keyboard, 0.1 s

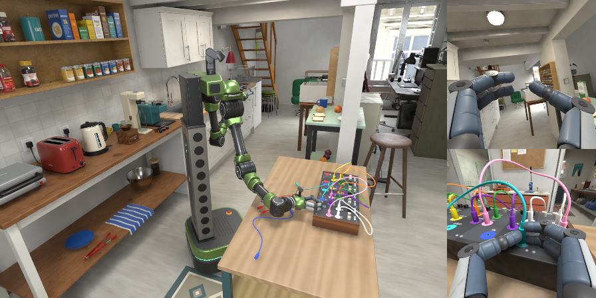R 457 796 1128, 99 2 -16, -15 -10 -98, 2, tips 0 -8 126, 12 11 131, -12 11 131. L 194 427 2355, 48 -51 71, 87 22 -44, 21, tips 0 20 130, 12 -18 131, -12 -18 131. Base. Camera 877, -2 39 92, 100 5 0

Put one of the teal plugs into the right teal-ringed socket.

R> x2 thumb 0 -8 7 index 0 6 4 middle 0 8 4 L> x1
